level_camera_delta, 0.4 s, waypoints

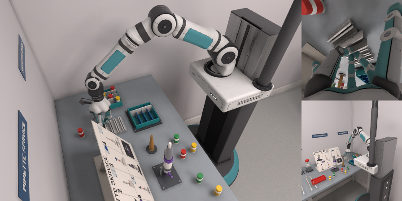R -248 894 733, 6 99 -15, 92 0 39, 2, tips 0 -7 146, 106 -34 135, 6 7 147, -7 7 147, -106 -35 135. Base. Camera 947, 0 71 71, 100 0 0

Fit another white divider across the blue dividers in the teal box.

R500472501501500501499t500508495i494502505m493492495r507493495l509503506 B500500500
